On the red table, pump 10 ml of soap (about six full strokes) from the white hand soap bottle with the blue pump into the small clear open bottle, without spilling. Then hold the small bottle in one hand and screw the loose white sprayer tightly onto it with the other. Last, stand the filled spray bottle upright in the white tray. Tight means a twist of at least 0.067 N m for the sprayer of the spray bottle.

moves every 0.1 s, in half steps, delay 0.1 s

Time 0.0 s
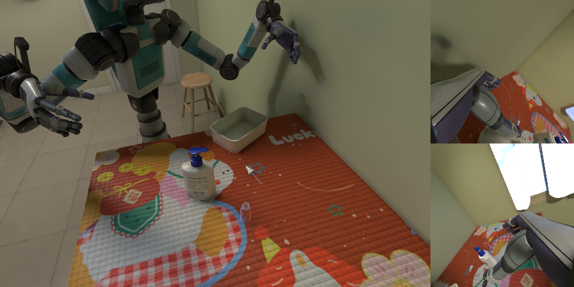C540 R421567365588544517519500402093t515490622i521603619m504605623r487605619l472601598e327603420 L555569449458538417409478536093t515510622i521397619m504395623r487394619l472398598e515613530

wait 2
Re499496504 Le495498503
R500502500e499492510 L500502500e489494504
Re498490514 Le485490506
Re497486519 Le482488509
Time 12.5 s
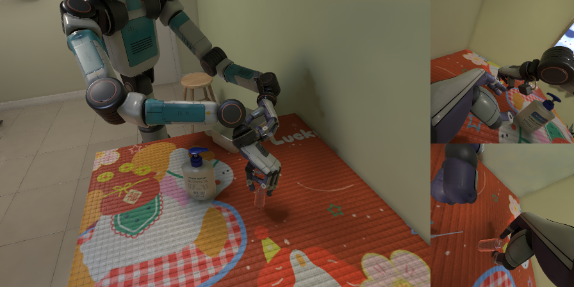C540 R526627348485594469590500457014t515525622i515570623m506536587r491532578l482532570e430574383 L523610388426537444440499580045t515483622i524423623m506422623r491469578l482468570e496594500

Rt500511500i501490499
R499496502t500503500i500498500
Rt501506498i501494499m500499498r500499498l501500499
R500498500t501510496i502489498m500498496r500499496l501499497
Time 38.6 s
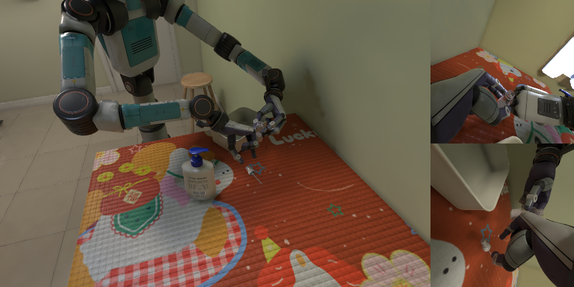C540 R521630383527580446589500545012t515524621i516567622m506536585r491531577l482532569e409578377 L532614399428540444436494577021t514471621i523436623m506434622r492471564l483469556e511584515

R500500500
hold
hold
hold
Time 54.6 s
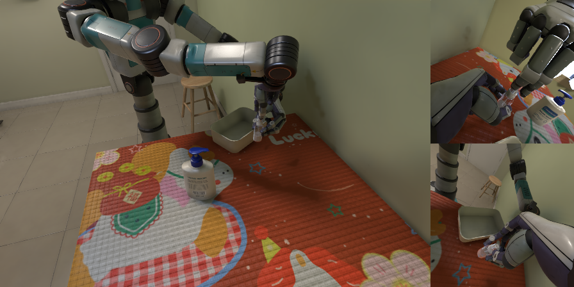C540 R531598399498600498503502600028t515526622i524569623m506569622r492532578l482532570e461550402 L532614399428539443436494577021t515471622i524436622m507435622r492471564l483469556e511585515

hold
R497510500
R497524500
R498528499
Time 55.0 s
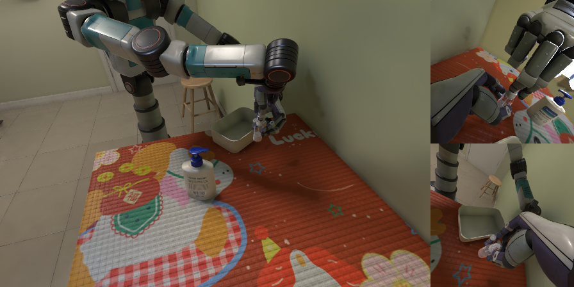C540 R531600399497600498503502600028t515526622i524569623m506569622r492532578l482532570e461551402 L532614399428539443436494577021t515471622i524436622m507435622r492471564l483469556e511585515

R500522500
R499518502
R499516502
R500510500
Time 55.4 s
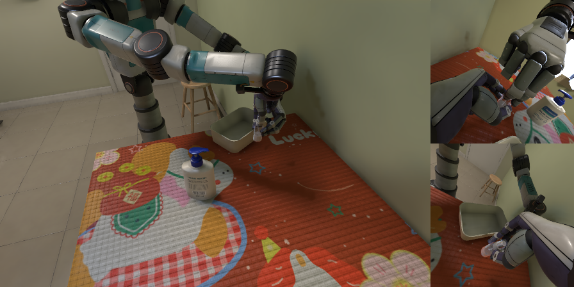C540 R531605399497600498503502600028t515526622i524569623m506569622r492532578l482532570e461553403 L532614399428539443436494577021t515471622i524436622m507435622r492471564l483469556e511585515

hold
hold
hold
Rt500502500i500495500m500499501
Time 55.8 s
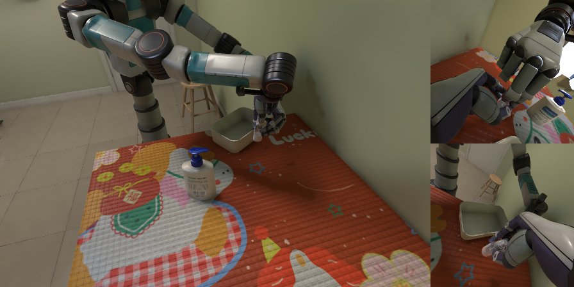C540 R531605399498600498503502600028t515526622i524569623m506569622r492532578l482532570e462553403 L532614399428539443436494577021t515471622i524436622m507435622r492471564l483469556e511585515

Rt500506499i500492499m500496500
Rt500505500i500492499m500492500
Rt500505500i500494499m500495500
Rt500499500m500495500
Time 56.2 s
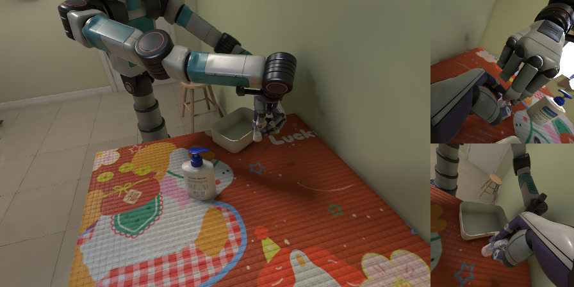C540 R531605399498600498503502600017t515530622i524561623m506563623r492532578l482532570e462553403 L532614399428539443436494577021t515471622i524436622m507435622r492471564l483469556e511585515

Rt500503499i500501500m500499500
Rt501509497i499498500m500497499r500499497l500500499
Rt501512496m500497498r500499496l501499496
R499498502500504500500i499496499m500496498
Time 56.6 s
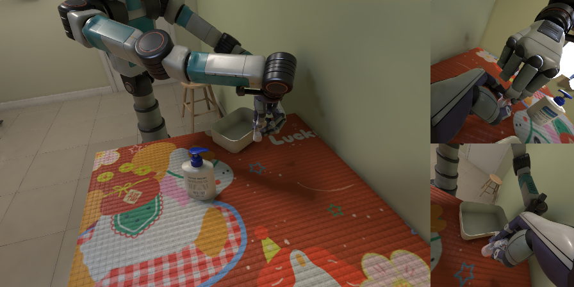C540 R531605399498600498503502600014t516532622i524561623m507562623r492531577l482532568e462553403 L532614399428539443436494577021t515471622i524436622m507435622r492471564l483469556e511585515

R500498500498522499500t501511497i499495499m499494498r500499496l502499496e462518458
R500500500498544499500t501512496i499493498m499493497r500499496l501500496
R497500500500554500500t501514495i499493498m499492497r500499496l501500496
R500498500500562497500t501514495i499493498m500491496r500499496l501499496
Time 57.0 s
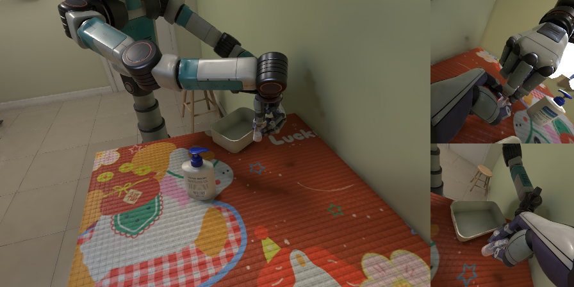C540 R531606398497600498530503595012t515533621i523559622m506561622r492530572l483531563e451558393 L532614399428539443436494577021t515471622i524436622m507435622r492471564l483469556e511585515

R500498500498580496500i499495499m500492497r500499496l501500496
R498498499498594496500r500499496e414522441
R498498499500596497500t501515495i499494499r500499496l500500498 L497498500501500498500
R500498503500594497500t501516494i499492498m499490496r500499496l500500498e447518474 L499498502
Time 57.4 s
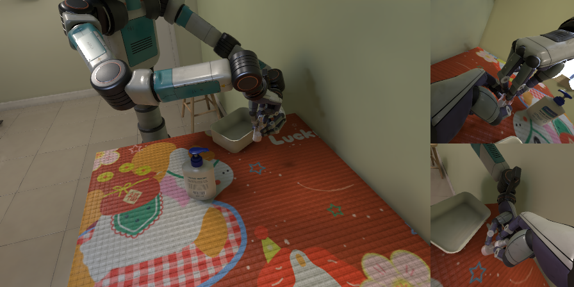C540 R531606398497600497581504558012t515533621i524559622m506562623r492529568l484531559e434563381 L532614399428540444437493577021t516471621i524435623m507435622r492471564l483469556e511584515

R499500504500594497500t501519493i498492498m499489495r500500496e464548499
R499500502500596497500t502520492i498492498m499488495e483562517
R501498498497600497500t502519492r500500497
R501498498496602499500i499493498r500500497
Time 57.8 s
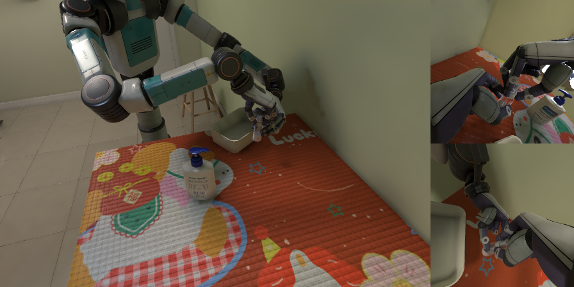C540 R531606398498600498599502490011t515533621i523558622m505561622r492528565l483531557e430573383 L532614399428540444437493577021t517471621i524435623m507435622r492471564l483469556e511584515

R500498500497602497500
R498500499497596497500
R500500500498560499500t502518493
R500498500497522500500t502516494i499494498m501489495
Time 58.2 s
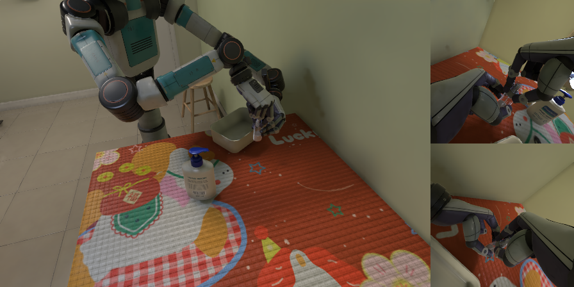C540 R531606398498600498574500433011t515534621i523558622m505561623r492528564l483531556e437577389 L532614399428540444437494577021t516471621i524435623m507435622r492471564l483469556e512584515

R498498499t501510497i499497500m501492497
R498498499500500500500t501509497m500493497 Lt501474490
Rt500507498i499498500m500495498
Rt500503499i500499500m500498499r500500499
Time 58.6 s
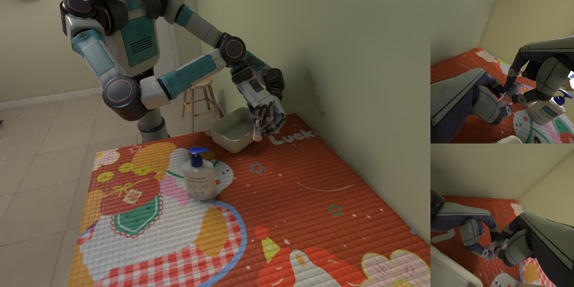C540 R531606398498600497573500432012t515533622i523558622m506562623r492528564l483531556e437576389 L532614399428540444436494577021t516471622i524435623m507435622r492471564l483469556e511584515

Rt500501500m500501500r500500501l501500500
Rt500500499i501500500r499500500l500500499
Ri500501500m500501500r500500499l499500500
Rt500500499r500500499l500500501
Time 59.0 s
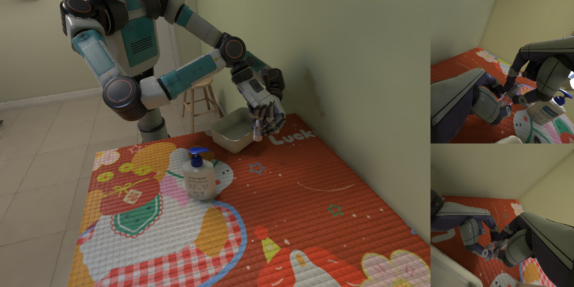C540 R531606398498600497573500432015t515531622i524559622m506563623r492528565l483531556e437576389 L532614399428540444436493577021t516471622i524435623m507435622r492471564l483469556e512584515

R499498502t500498500i499503501m500503500l500500501
Rt500494500i500511501m500506500r500500503l500500502
Rt500493500i500514501m500507500r500499505l500500508
Rt500496500i500510500m500504500r499502509l500500506 Lt503473489i498515496
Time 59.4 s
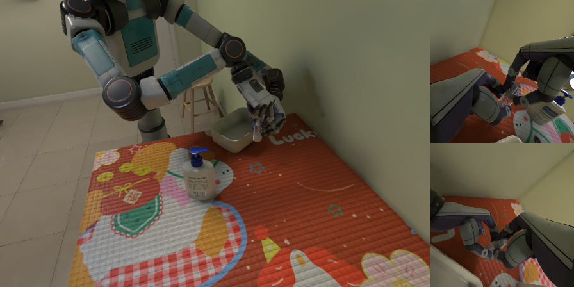C540 R531605398498600497573500432027t515526621i524568624m506568623r492528567l483531558e437576389 L532614399428540444436493577021t515471622i524435622m507435622r492471564l483469556e511584515

Ri500505500r499501506l500501509
Ri500501499r499501504l500501506
R500500500500494500500r500502505l500501507
R500500500502458501500i500500499r500502504l500501505
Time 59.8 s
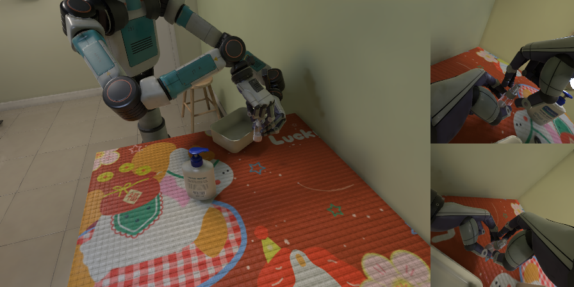C540 R531605398498600497574500433030t515525621i524571623m506570623r492530575l482531567e437576389 L532614399428540444436493577021t515471622i524436623m507435622r492471564l483469556e511584515

R500500500503418503500r500501502l500501502
R498500499503402503500r500501501l500501502
R500498500503400503500
R500498503504400501500
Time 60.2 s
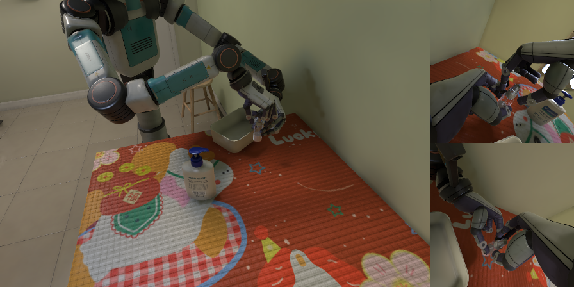C540 R531606398497600497600503493030t515525621i523571622m506569623r492531578l482532570e430573383 L532614399428540444436493577021t515471622i524436623m507435622r492471564l483469556e511584515

R500498500503402500500i500499501
R498498499503402500500
R499498502503402503500
R500498503503402503500
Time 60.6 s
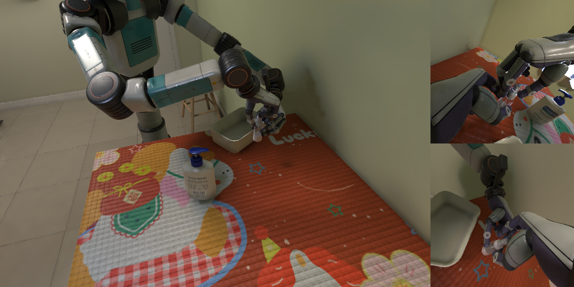C540 R531606398497600498578504562030t515525621i523570623m506569623r492532579l482532570e436569384 L532614399428540444436493577021t515471622i524436623m507435622r492471564l483469556e511584515

R500498503502400501500
R499496502503414500500
R499498502502434501500
R498500499499444502500
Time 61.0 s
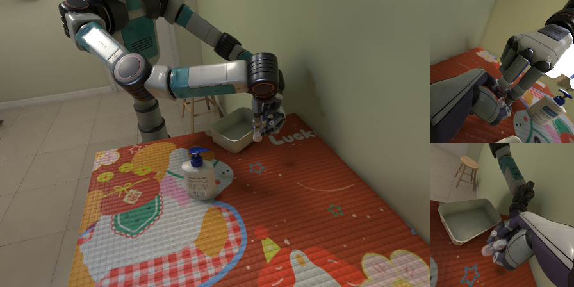C540 R531605398498600499527502596030t515525621i523570623m506570623r492532579l482532570e452561395 L532614399428540444436494577021t515471622i524436623m507435622r492471564l483469556e511584515

R498498499499450502500
R498498499500468500500
hold
R498500499
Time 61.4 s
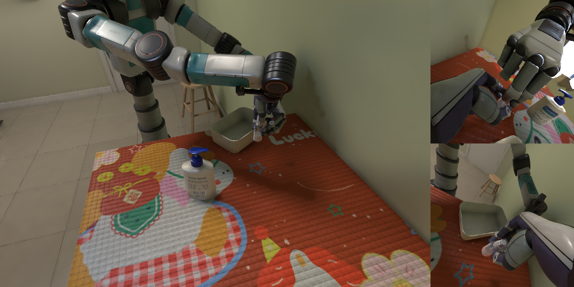C540 R531605398498600498502502600030t515525621i523570623m506570623r492532579l482532570e462553404 L532614399428540444436494577021t515471622i524436623m507435622r492471564l483469556e511584515

hold
hold
hold
Rt500502501i500495500m500496500
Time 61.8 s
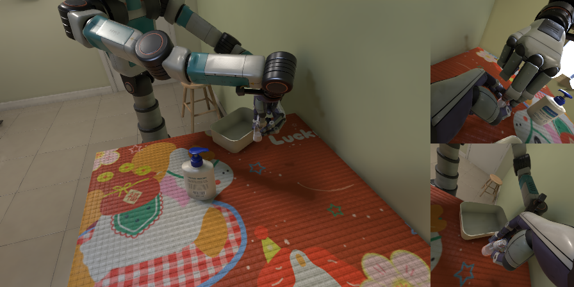C540 R531605398498600498503502600030t515525621i523570623m506570623r492532579l482532570e462553404 L532614399428540444436493577021t515471622i524436623m507435622r492471564l483469556e511584515

Rt500506501i500493500m500493500
Rt500509500i500493499m500495500
Rt500505500i500493499m500495500
Rt500505500m500495500
